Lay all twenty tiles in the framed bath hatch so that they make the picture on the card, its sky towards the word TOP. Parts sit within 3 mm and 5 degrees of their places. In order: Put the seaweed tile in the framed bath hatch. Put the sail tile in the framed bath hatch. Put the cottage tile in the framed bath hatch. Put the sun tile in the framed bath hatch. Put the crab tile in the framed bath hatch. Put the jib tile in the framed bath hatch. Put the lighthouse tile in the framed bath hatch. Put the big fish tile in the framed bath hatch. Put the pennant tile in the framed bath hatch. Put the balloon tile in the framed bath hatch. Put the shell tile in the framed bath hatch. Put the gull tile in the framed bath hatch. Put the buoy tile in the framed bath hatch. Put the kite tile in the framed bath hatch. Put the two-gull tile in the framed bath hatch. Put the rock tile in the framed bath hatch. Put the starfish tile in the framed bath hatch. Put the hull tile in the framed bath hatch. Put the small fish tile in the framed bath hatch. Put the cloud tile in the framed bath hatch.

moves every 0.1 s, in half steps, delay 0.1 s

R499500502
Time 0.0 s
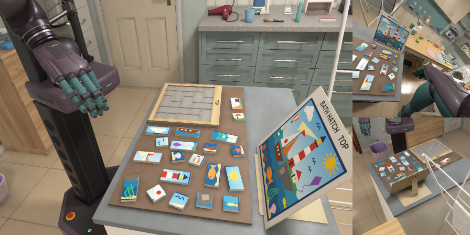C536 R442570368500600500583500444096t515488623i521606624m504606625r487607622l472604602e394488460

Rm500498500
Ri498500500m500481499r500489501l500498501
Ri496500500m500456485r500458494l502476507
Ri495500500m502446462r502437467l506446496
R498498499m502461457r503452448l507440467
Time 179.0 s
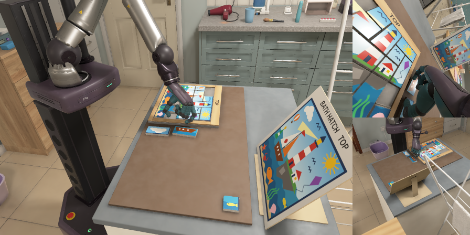C536 R492634434466589470590523463037t515511613i515583614m506543574r490540566l479539560e444518504

hold
hold
R497510501
R497520501
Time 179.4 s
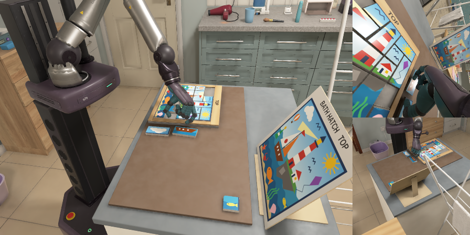C536 R492634433466589469590522463037t515511613i515583614m506543574r490540566l479539560e444519505

R498522499
R498518499
R496510495
R494504491
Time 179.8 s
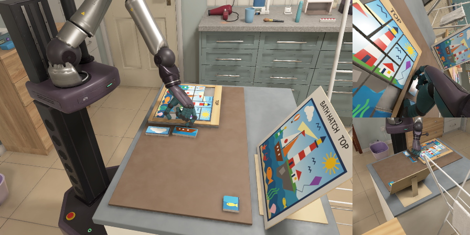C536 R492638433466589469590522463037t515511613i515583614m506543574r490540566l479539560e446521504

R492500483
R490498476
R489498471
R489500471
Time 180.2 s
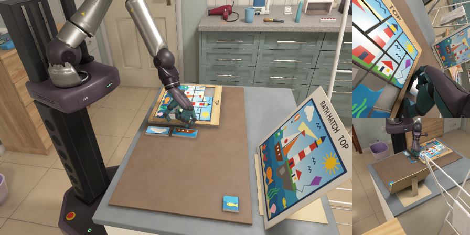C536 R491638431466589469590522463037t515511613i515583614m506543574r490540566l479539560e447520502

R491500477
R493498486501500498500
R495488494507500493500
R495478494515498486500
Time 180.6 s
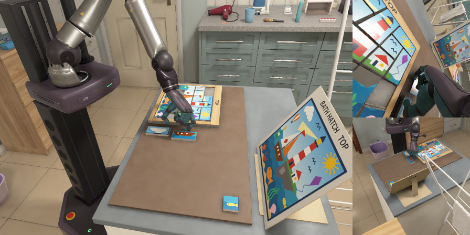C536 R490638428466589469590522463037t515511613i515583614m506543574r490540566l479539560e448517495

R495472494521492483500
R496472492523484484500
R497472493522480486500
R500470493519476486500
